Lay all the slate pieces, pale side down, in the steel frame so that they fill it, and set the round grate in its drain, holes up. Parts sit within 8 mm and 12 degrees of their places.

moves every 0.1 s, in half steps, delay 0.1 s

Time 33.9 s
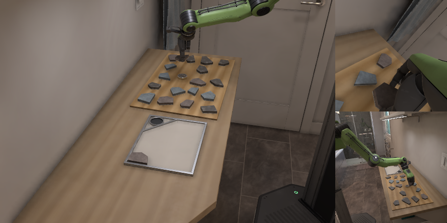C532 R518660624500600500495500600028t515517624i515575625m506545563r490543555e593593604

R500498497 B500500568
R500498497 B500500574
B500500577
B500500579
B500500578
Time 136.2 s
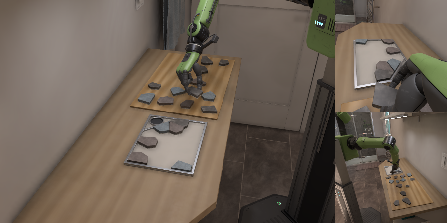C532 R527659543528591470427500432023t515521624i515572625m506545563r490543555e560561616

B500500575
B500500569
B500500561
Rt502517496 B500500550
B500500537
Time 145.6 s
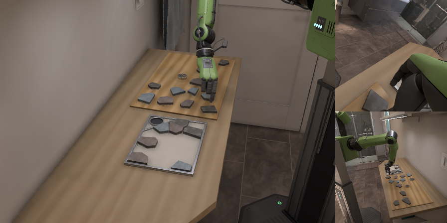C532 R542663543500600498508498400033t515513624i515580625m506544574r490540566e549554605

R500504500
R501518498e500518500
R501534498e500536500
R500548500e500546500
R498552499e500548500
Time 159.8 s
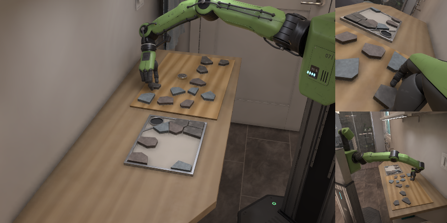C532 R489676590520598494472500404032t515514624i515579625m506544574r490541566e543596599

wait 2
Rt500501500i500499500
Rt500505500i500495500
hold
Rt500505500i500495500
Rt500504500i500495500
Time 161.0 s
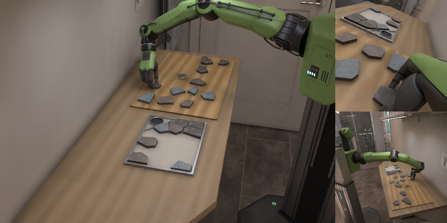C532 R489676590520598494472500404022t515520624i515572626m506544574r490541566e543596599

Rt501516497i502484496
Rm500500497r500500497
Rt501517496i502484496m500500497r500500497
Rt501517496m500500497
Rt501518496i502483496m500500497r500500497
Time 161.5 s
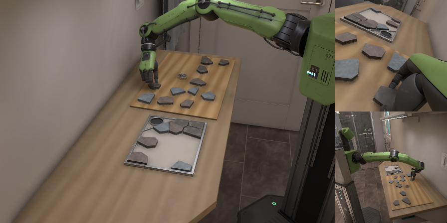C532 R489676590520598494472500404020t515522624i516570625m507544570r490541561e543596599

Rm500500497r500501497
R500496500m500500497
R500488500m500500497r500501497e500488500
R501474498e500474500
R501460498t502517496m500501497r500501498e500460500
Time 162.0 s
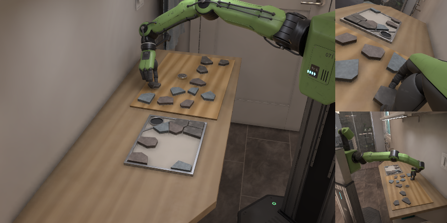C532 R489675590520598494472500404020t515522624i515570625m507544565r490542557e543596599

R501450498e498456499
R501442498e498452499
R501442498e498452499
R503448500e498454499
R503450500e498454499
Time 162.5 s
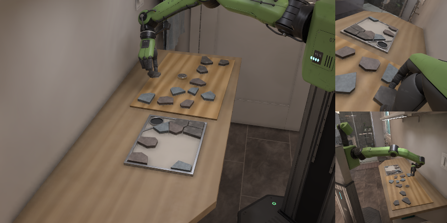C532 R489661590520598493472499404021t515522624i515570625m507545563r490543556e543584598

R503452500e500454500
R503450500e498454499
R501452498e500454500
R501452498e500454500
R504452498e500454500
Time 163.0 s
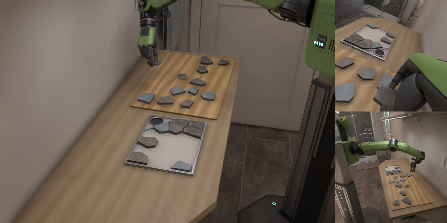C532 R489649590520598494472499404021t515522624i515570625m507545563r490543556e543571598

R503452500e500454500
R503450500e498454499
R501452498e498454499
R501458498e500454500
R503470497e502462501
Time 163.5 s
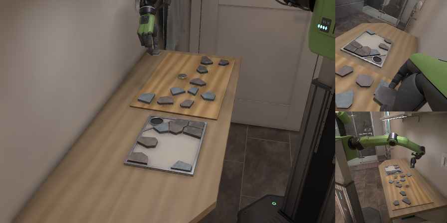C532 R489637590520598494472500404021t515522624i515570625m507545563r490543556e543559598

R503482500e500478500
hold
hold
R498500499
hold
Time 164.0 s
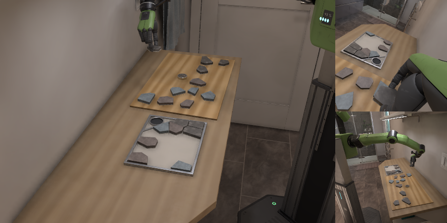C532 R489634590520598494472500404021t515522624i515570625m507545563r490543556e543554599

hold
B500500503
R500498500 B500500514
B500500530
R498498496 B500500547
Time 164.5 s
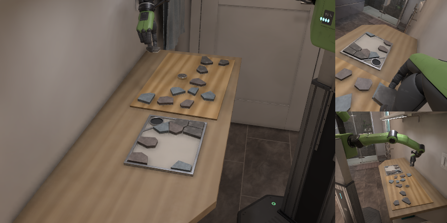C532 R488634587520598494474500403021t516522624i515570625m507545563r490543556e542554597

R498498493 B500500559
B500500568
R501498496 B500500573
B500500575
B500500573
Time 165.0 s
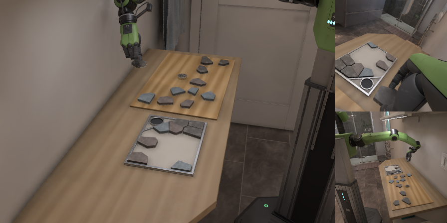C532 R476634548521598499497500400021t516522624i515570625m507545563r490543556e527553574

B500500567
B500500557
R500500503 B500500544
B500500529
B500500513
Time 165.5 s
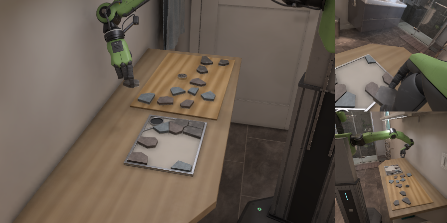C532 R473634512520598504518500402021t516522624i515570625m507545563r490543556e518553546

R500498506
hold
hold
hold
hold
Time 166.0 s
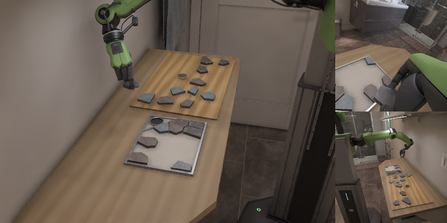C532 R473634511520598504519500402021t516522624i515570625m507545563r490543556e517554543

R499518492496516502500
R497540482490532505500
R495558472486546507500
R494564461485556508500
R495564454484562507500
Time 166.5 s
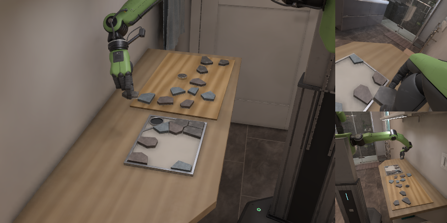C532 R473642506517598493495493400021t516522624i515570625m507545563r490543556e519556549

R496558452484562507500
R498554456485562505500
R502548460485562505500
R506544465486560504500
R508538470486558504500
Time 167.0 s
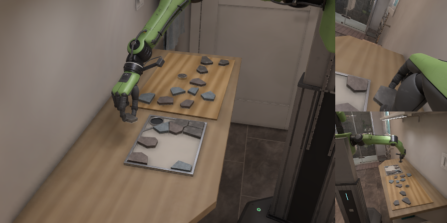C532 R472657494503596474444480420021t516522624i515570625m507545563r490543556e525568562

R511532472489558504500
R514526475490558502500
R518520479492558501500
R521516481493558499500t503518496
R523510480493560496500
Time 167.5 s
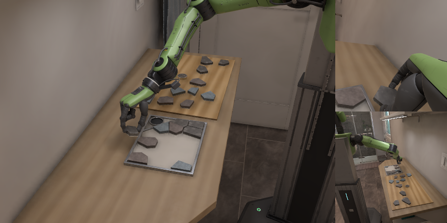C532 R475664488486594468412473460021t516522624i515570625m507545563r490543556e533586568

R523506480494560495500
R524500481495560490500
R524496484498560487500
R526492485497560485500
R526490485497560482500
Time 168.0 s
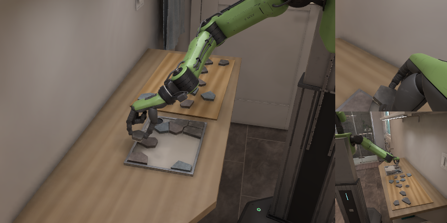C532 R481664483477594473403480512021t517522624i515570625m507545563r490543556e544609562

R529484488500562479500t500517496
R532482488501560477500
R532482488501550477500
R529484491503538481500
R520488496502522488500
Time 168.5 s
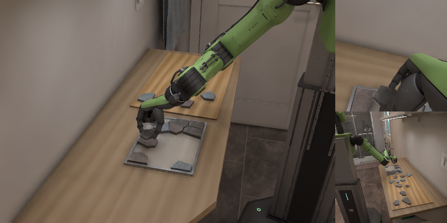C532 R489661479484597482418497558021t516522624i515570625m507545563r490543556e548624543

hold
hold
hold
hold
hold
R500504500
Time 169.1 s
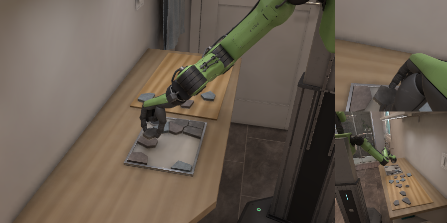C532 R491660479487598484422500563021t516522624i515570625m507545563r490543556e548625538

R500518500e500518497
R500534500e500536497
R501548498e501548498
R500554497e501548498
R501556498e503550500
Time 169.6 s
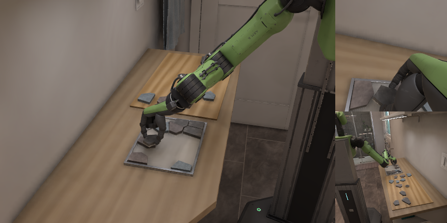C532 R490667479487598484422500563021t516522624i515570625m507545563r490543556e548631538

R500548500e501546498
R501536498e497544497
R501520498e497530497
hold
hold
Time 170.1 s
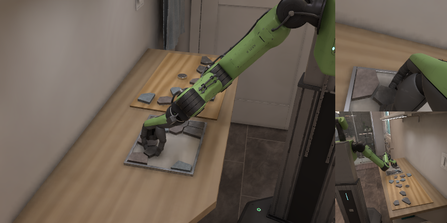C532 R491677479487598484422500563021t516522624i515570625m507545563r490543556e548643538

hold
hold
R496500502
R492500501
hold
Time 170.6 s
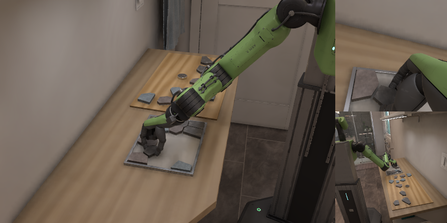C532 R490677479486598484422499563021t516522624i515570625m507545563r490543556e548642538

Rt500513497i502487497
R500500500500500500500t500504499i500495499
Rt500499500i500501500
Rt501498500i500502500
Rt500497500i500503500
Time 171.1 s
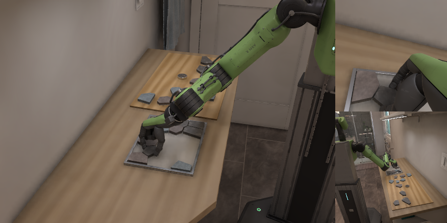C532 R489677479486598484422499563023t516520624i515571626m507545563r490543556e548642538

Rt500496500i500504500
Rt499495500i500506500m500499505r500498504
Rt499497500i500504500m500499506r500497506
Rt499499500m500500506r500498508
Rm500500506
Rm500500506r500500504
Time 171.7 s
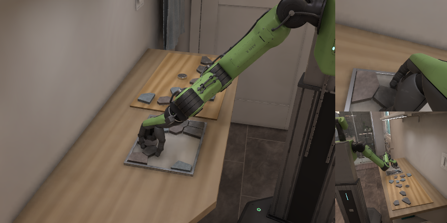C532 R489677479486598484422499563031t515515624i515578626m507544569r490540563e547642538

hold
Rr500500502
hold
hold
R500494500
R500482500e500482500
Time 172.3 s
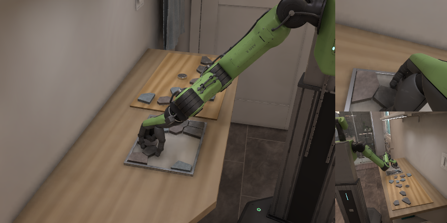C532 R489677479486598484422499563030t515516624i515578626m507544574r490540566e547642538

R500464500e501464498
R500450500e498452499
R502444501e498452499
R500446500e498452499
R500450500e498454499
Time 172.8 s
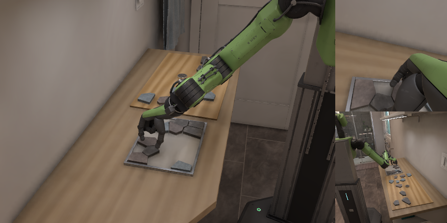C532 R489667479486598484422499563030t515516624i515578626m507544574r490540566e547633537

R500460500e501456498
R502474501e504466501
hold
hold
hold
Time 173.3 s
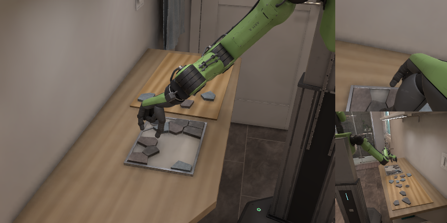C532 R490659479486598484422499563030t515516624i515578626m507544574r490540566e548624538

hold
hold
B500500497
B500500488
B500500474
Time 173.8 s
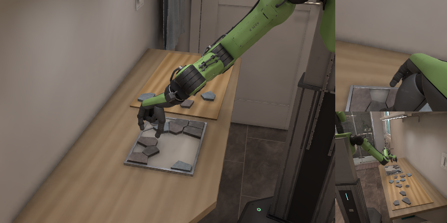C532 R489659480486598484422499563030t515516624i515578626m507544574r490540566e548624538

R499500502 B500500458
R500500503500502500500 B500500445
R500500503 B500500435
B500500428
B500500423
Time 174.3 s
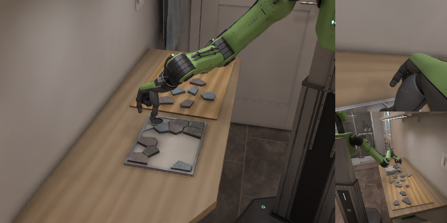C532 R485659509484598487435499576030t515516624i515578626m507544574r490540566e552624553

R502498501 B500500423
B500500426
B500500431
R500500500 B500500439
B500500450
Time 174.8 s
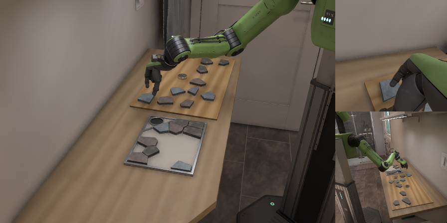C532 R488659551481598492458499591030t515516624i515578626m507544574r490540566e564624577

B500500464
R500498497 B500500479
hold
R498498496500498500500
hold
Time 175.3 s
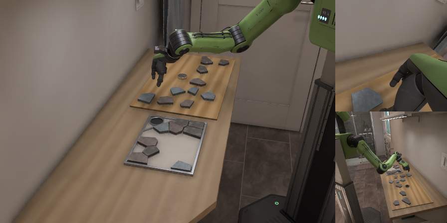C532 R492659566480598493466500594030t515516624i515578626m507544574r490540566e572624585

hold
hold
R520504507508488494500
R542508512517474486500
R564510520524462478500
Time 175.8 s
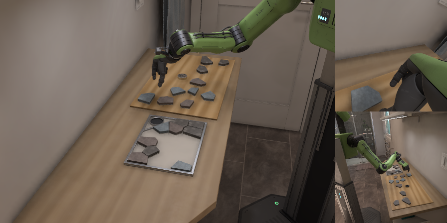C532 R494660566483599496460497592030t515516624i515578626m507544574r490540566e572624586

R579512525528456474500
R584512527530452471500
R584512527530450468500
R583510526530452468500
R581510525529454467500
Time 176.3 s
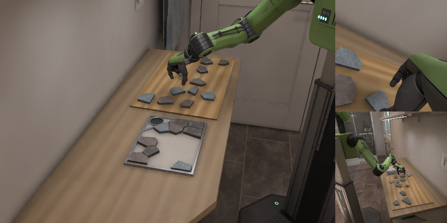C532 R515662574505598519425491566030t515516624i515578626m507544574r490540566e584620599

R571508521525460471500
R555504515518468476500
R532502506509482487500
R512502502
hold
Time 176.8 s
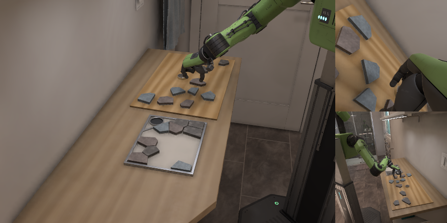C532 R530663579515591538409498542030t515516624i515578626m507544574r490540566e591613609

hold
hold
R501510498e500512497
R500526500e500528497
R498542499e501540498
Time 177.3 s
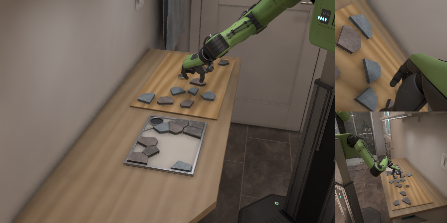C532 R530665579515591537409498542030t515516624i515578626m507544574r490540566e591614609

R498550499e501548498
R501550498e501550498
R501538498e497546500
R501520498e496530502
hold
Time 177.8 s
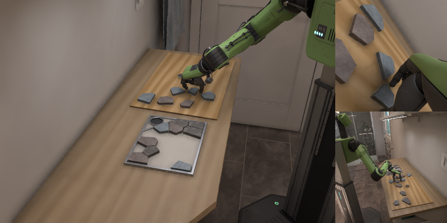C532 R530676579515591537409498542030t515516624i515578626m507544574r490540566e592625609

hold
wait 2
Rt500502500i500498500
Rt500505500i500495500
Rt500505500i500495500
R500500500t500505500i500494500
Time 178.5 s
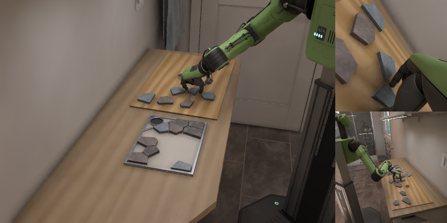C532 R530676579515591537409498542026t515518624i515575626m507544574r490540566e591626609

Rt500504500i500494500
Rt500504500i500494500
Rt500504500i500494500
Rt500501500i500498500
Rt500508499i501492498m500500499r500500499
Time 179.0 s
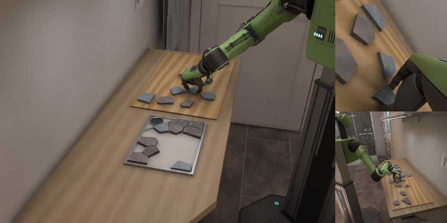C532 R530676579515591537409498542019t515522625i515569626m507544574r490540566e591626609

Rt501514497i502486496m500500497r500500497
Rt501518495i502483494
Ri502484495m500500497r500500497
Rt501519495i502482495m500500497r500500497
Rm500500497
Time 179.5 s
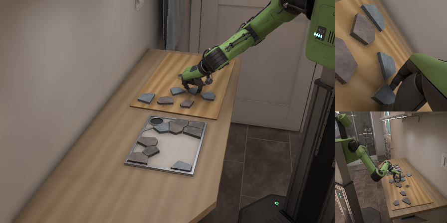C532 R530676579515591537409498542017t515523624i515567625m507544571r490540563e591626609

Rm500500497r500500497
hold
R500492500503500500500m500500497r500501497
R500480500504500501500
R501466498506500502500
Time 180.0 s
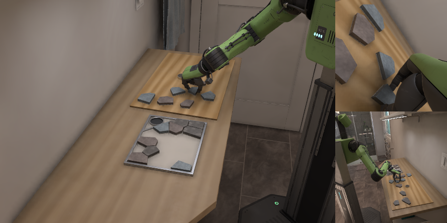C532 R530675579515591538409498542017t515524624i515567625m507544566r490541559e591626609

R500458497507500504500m500500497r500501498
R486462498506490505500
R464474499506474508500
R443482496505458510500m500501499r500501499
R428482489507446511500
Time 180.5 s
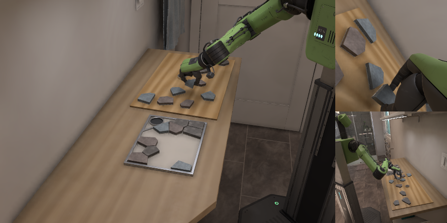C532 R525667579506590544405491531017t515524624i515567625m507544563r490542556e587621611

R422482484508438509500
R420484479508436509500
R420490477508436506500
R419494478507436504500
R422496484506438502500
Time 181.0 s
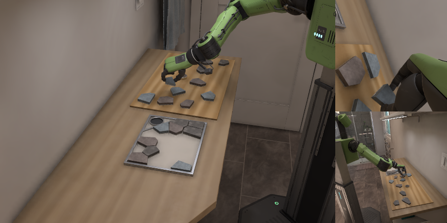C532 R501663574472585544406484471017t515524624i515567625m507545563r490543556e575599619

R425498489507440501500
R431500494507444498500
R439502498505446497500
R448500503505446497500
R459502507504448495500
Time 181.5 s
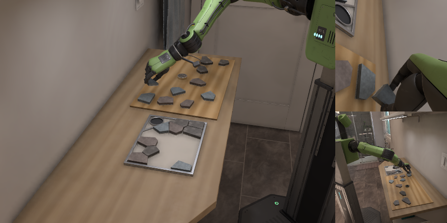C532 R485663572456584532428488431017t515524624i515567625m507545563r490543556e566584618

R473500514504448495500
R484500518502448494500
R496500523504446493500
R506500526504446493500
R518498531505446491500
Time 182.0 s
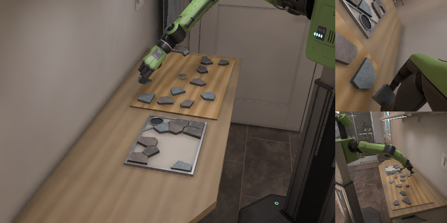C532 R479663576449585512468494406017t515524624i515567625m507545563r490543556e561576616

R526494538503446490500
R533492544503444490500
R539488549505444491500
R545482555505442491500
R549472557503442490500
